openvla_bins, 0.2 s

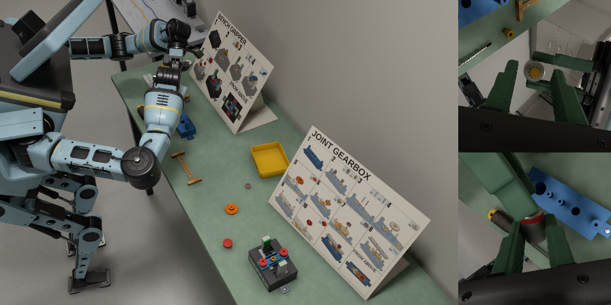R -206 -199 1564, -9 13 99, 92 40 4, 23. L -195 -234 1577, -6 99 -11, 10 -10 -99, 36. Base. Camera 1184, 0 -68 -74

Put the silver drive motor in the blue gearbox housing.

128 128 128 128 128 128 0 128 135 127 128 128 128 84 128 128 128
